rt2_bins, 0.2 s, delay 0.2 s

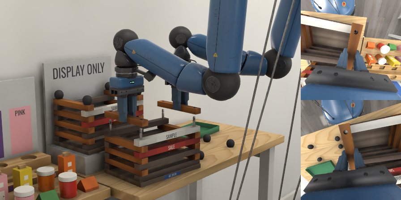R 372 36 999, 0 0 -100, 10 100 0, 23. L 393 261 997, 0 0 -100, 10 100 0, 23. Base. Camera -595 1233 1323, 66 -72 -19, -74 -68 -1

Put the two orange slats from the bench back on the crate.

0 128 128 122 130 130 126 254 128 128 122 126 130 128 255 128 128 128
